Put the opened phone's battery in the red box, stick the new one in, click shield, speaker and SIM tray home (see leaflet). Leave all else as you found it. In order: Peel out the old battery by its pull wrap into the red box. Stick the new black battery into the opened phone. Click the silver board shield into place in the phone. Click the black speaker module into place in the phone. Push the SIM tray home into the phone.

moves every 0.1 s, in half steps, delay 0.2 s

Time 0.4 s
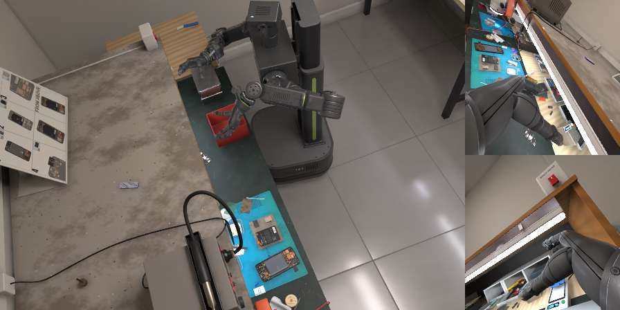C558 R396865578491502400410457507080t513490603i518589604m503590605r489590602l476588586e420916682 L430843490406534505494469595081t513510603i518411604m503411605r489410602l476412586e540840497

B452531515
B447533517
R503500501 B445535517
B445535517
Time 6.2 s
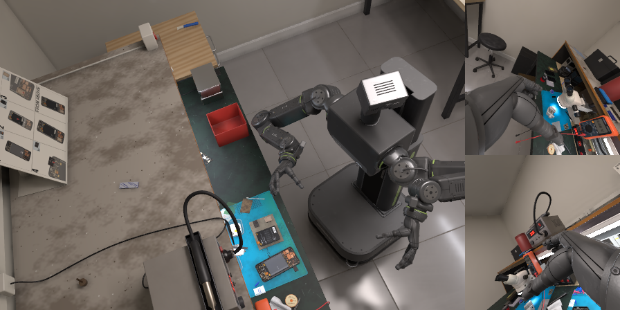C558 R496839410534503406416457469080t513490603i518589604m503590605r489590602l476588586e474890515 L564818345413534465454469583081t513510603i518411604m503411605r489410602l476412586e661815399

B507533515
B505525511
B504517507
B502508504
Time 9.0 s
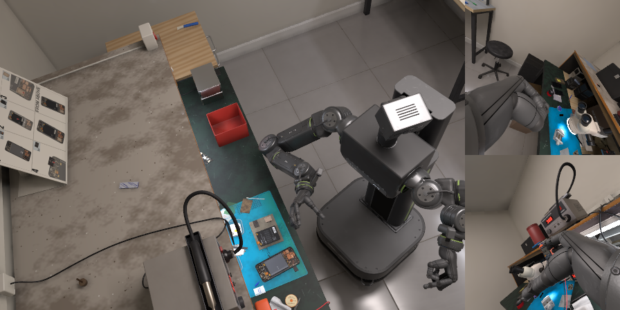C558 R509839384540503408418457463080t513490603i518589604m503590605r489590602l476588586e480890487 L582817323415534459448469580000t520462569i514458605m505463563r491467559l481468552e675815384

L417546526549528542500e487518441
L387558543576536560500e480528420
L363562564601542577500e469544396
L351554582630542587500e457560377
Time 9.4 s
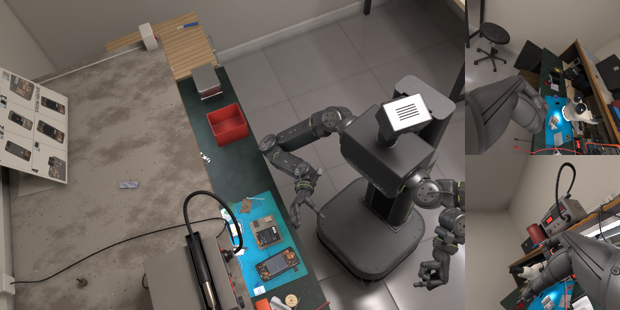C558 R509839384540503408418457463080t513490603i518589604m503590605r489590602l476588586e480890487 L575821326409528471460452578000t518462568i514459605m505463563r492466556l481468550e674816379

L347538592657536593500e441578367
L353522590684528589500e424596363
L362512574709518580500
L370518550725510565500
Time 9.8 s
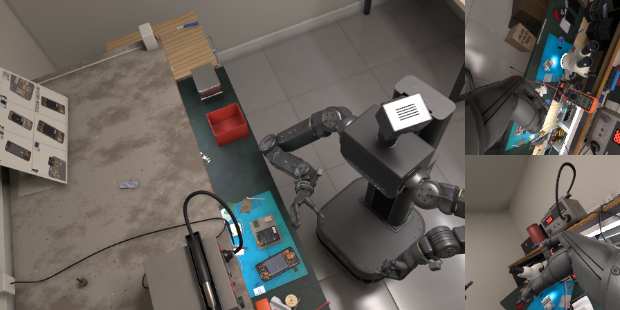C558 R509839384540503408418457463080t513490603i518589604m503590605r489590602l476588586e480890487 L550830339401490501510405528000t518463568i515460604m505463563r492466556l481468550e667825359

L373542526735502543500
L376580512737494521500
L380620517731490498500
L389654535718486478500
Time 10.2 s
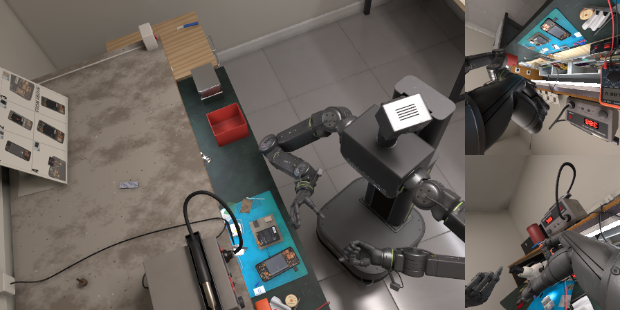C558 R509839384540503408418457463080t513490603i518589604m503590605r489590602l476588586e480890487 L527832348411465471543456421000t518463568i515460604m505463563r492466556l481468550e650844338

L402678562695486462500
L424682589669488451500
L446670607642490447500e398596517
L467644610612492448500e415574520
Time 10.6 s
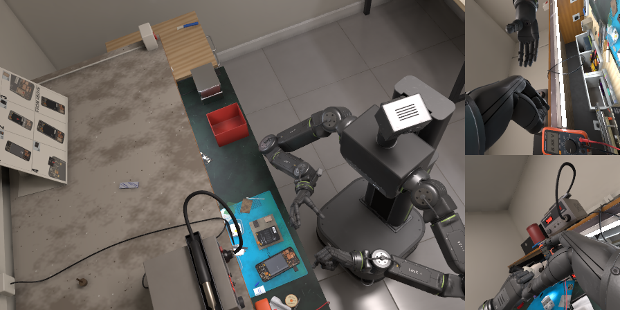C558 R509839384540503408418457463080t513490603i518589604m503590605r489590602l476588586e480890487 L508858351414528456551560439000t518463568i515460604m505463563r492466556l481468550e627868331

L483610598583494455500e434554520
L493572572553498467500e455534515
L500538543528500481500
hold
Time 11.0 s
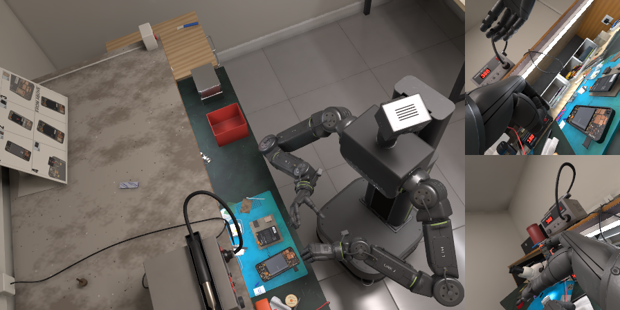C558 R509839384540503408418457463080t513490603i518589604m503590605r489590602l476588586e480890487 L501886370432573491573567492000t518463568i515460604m505463563r492466556l481468550e612883335

hold
L501498502500500500500
hold
hold
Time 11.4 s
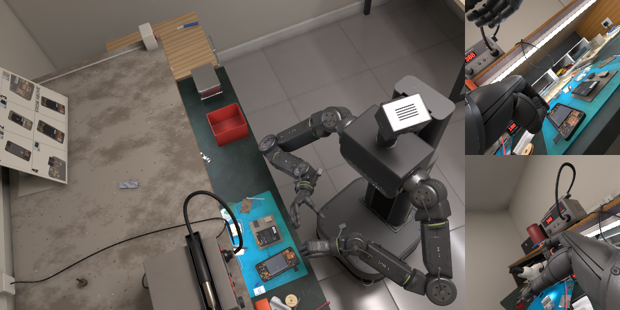C558 R509839384540503408418457463080t513490603i518589604m503590605r489590602l476588586e480890487 L501891375439579500579561500000t518463568i515460604m505463563r492466556l481468550e609885336

hold
hold
L501498502
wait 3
Ri499500500m500493500r500498500
Ri497500500m500474495r500479500l501492504
Ri496500500m501455478r501454487l503466504
Ri496500500m502456461r502450465l506447486
Rm501474463r502466454l505456465
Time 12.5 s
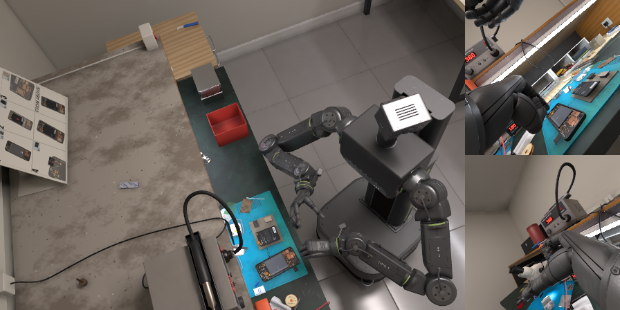C558 R509839384540503408418457463078t513490603i516589604m503572603r489577603l477583588e480890487 L501891375438579500579562500000t518463568i515460604m505463563r492466556l481468550e609885336

Rm501491479r501489469l502478463
Rm501498493r501498486l500497478
Rm500500498r500500496l500500491
R501500502t500503501i500497501r500500497l501501496
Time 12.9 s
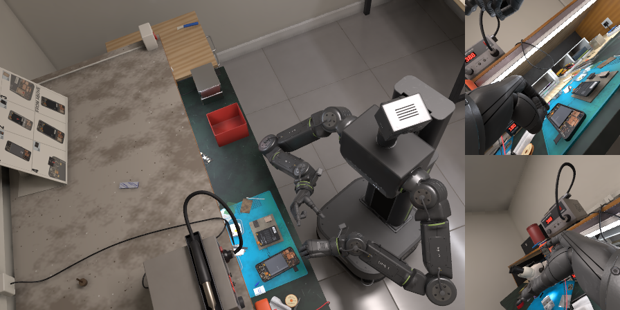C558 R509839384540503408418457463060t513489603i513588604m505537564r491534559l482532556e480890487 L501891375438579500579562500000t518463568i515460604m505463563r492466556l481468550e609885336

R499506498504500502500t500508501i500491501m500500499
R496514491509500506500t500511501i500488501
R494526480515500512500t500512501i500490500
R491538472521500517500t500511500
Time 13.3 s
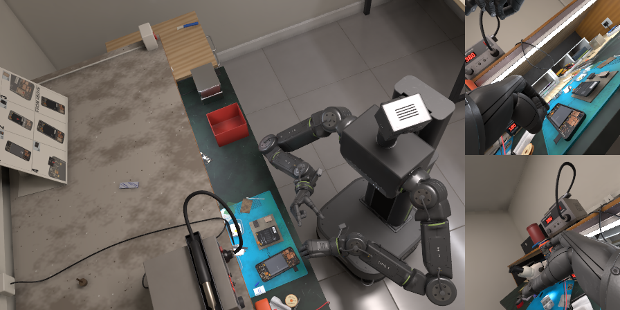C558 R509840384540504409418457462051t513495605i513581606m505537563r492534555l482533550e480890487 L501891375438579500579562500000t518463568i515460604m505463563r492466556l481468550e609885336

R488550464529500522500t500511500i500494499
R486558461534500526500t500511500i500490500
R483562461535498527500t500503500i500496500
R483564463536496529500t501519497i502481497m500500498r500500498l500500498e473444492
